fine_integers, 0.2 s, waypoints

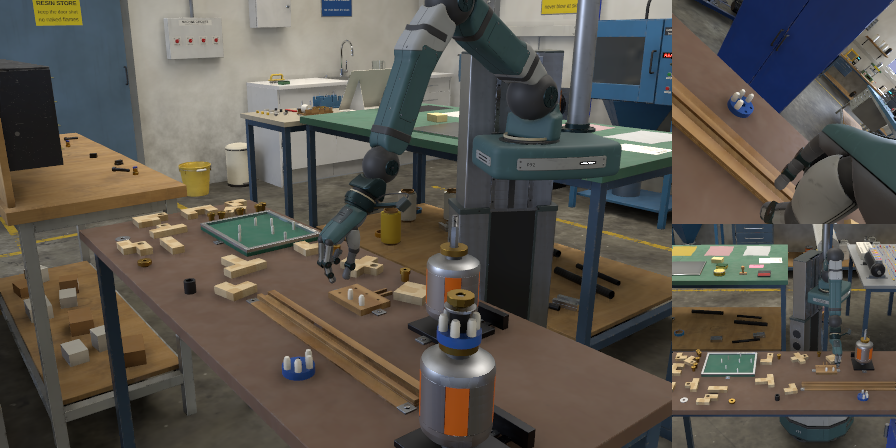R 352 -482 101, 1 -1 -100, 49 -87 1, 8, tips 16 31 124, 16 63 125, 6 43 74. Base. Camera 1526 -570 569, -95 7 -29, 8 100 -2
35157,-48173,10136,30249,7964,85,765,1567,3071,12425,1574,6335,12524,632,4337,7393,0,0,0

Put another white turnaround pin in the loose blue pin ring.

30077,-46378,9260,30577,7009,26,722,1587,3058,12418,1532,6237,12513,612,4352,7371,6,0,3
